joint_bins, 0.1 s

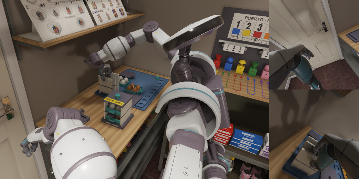R joints -45 131 47 94 74 -97 142, 718 -492 172, -2 -12 -99, -17 -98 12, 22, tips 22 37 154, 29 79 155, 6 79 155. L joints 85 94 -55 133 70 -65 45, 547 417 305, 1 0 -100, -100 -1 -1, 119, tips 22 14 152, 30 -130 154, 6 -130 154. Torso joints 471. Base. Camera 99 837 931, 23 -83 -51, -95 -29 5

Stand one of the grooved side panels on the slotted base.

128 128 128 128 128 128 128 29 128 130 128 128 126 128 128 126 128 128 128 128 128 128 128 128 255 128 128 128 128 128 128 128 128 128 128 128 128 128
